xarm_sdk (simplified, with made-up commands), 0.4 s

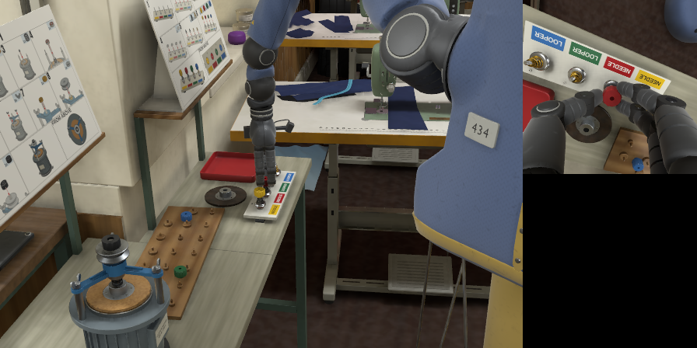R -8 -822 79, -1 0 -100, 56 83 0, 17, tips 0 -20 176, 15 19 178, -15 20 178. Base. Camera 1063 538 936, -55 -71 -44, -78 63 -4
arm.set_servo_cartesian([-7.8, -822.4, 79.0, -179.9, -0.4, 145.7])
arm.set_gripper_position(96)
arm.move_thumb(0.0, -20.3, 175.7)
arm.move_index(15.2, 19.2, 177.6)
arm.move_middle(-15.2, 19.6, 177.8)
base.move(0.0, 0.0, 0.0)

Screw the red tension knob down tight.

arm.set_servo_cartesian([-9.3, -820.9, 79.7, -179.7, -0.1, 98.3])
arm.set_gripper_position(14)
arm.move_thumb(0.0, 0.8, 166.4)
arm.move_index(15.2, 0.2, 169.8)
arm.move_middle(-15.2, 0.8, 170.5)
base.move(-0.1, 0.0, 0.0)
